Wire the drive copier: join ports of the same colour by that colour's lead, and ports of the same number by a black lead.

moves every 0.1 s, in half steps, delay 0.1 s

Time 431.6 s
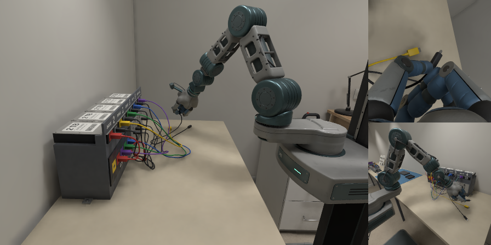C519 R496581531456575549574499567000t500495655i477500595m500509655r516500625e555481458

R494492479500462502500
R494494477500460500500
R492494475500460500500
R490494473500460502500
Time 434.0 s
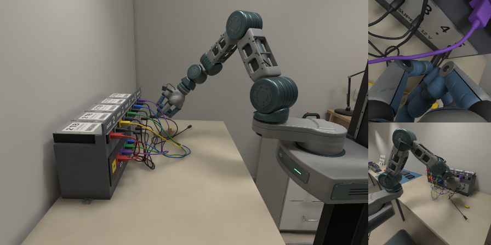C519 R472580505434575502503500600000t500494655i477500595m500509655r516500625e553484469

R472510471
R482508474
R491506485
hold
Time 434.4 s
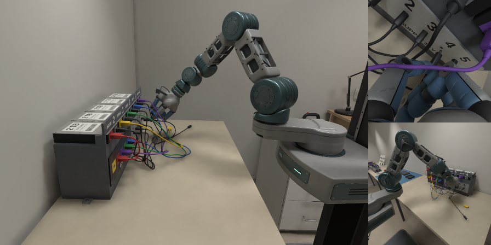C519 R467582500434575502503500600000t500494655i477500595m500509655r516500625e550485466

hold
hold
hold
hold
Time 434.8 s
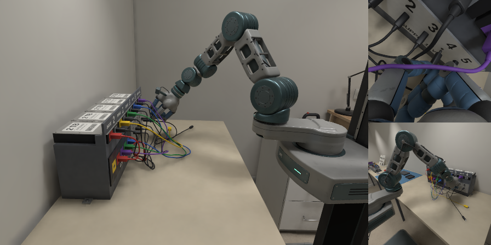C519 R467582500434575502503500600000t500494655i477500595m500509655r516500625e550485467

hold
hold
R494504501
R490510503
R488512505502502498500
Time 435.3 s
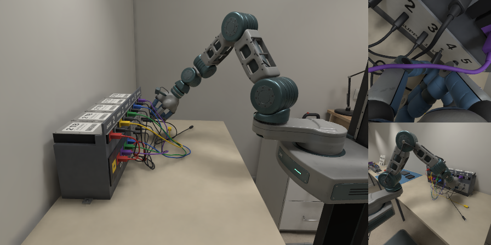C519 R466583501434575502503500600000t500494655i477500595m500509655r516500625e549486467

R488510505
R490504501500500500500
R496502502
hold
